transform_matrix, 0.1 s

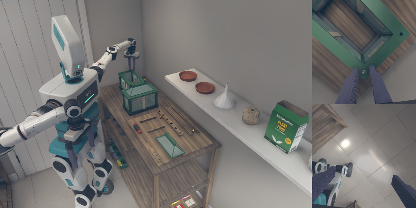R 320 -349 342, 0 0 -100, 0 -100 0, 128. L 35 854 174, -5 3 -100, -99 -16 5, 25. Base. Camera 888 -999 1159, -26 79 -56, 95 32 0
right matrix: 1.000 0.000 0.000 0.320 0.000 -1.000 -0.001 -0.349 0.000 0.001 -1.000 0.342; gripper: 0.128
left matrix: 0.163 -0.985 -0.052 0.035 -0.986 -0.165 0.028 0.854 -0.037 0.047 -0.998 0.174; gripper: 0.025
base: 0.000 0.000 0.000

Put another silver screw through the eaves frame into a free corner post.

right matrix: 1.000 0.000 0.000 0.320 0.000 -1.000 0.000 -0.349 0.000 0.000 -1.000 0.342
left matrix: 0.163 -0.985 -0.052 0.035 -0.986 -0.165 0.029 0.854 -0.037 0.047 -0.998 0.177
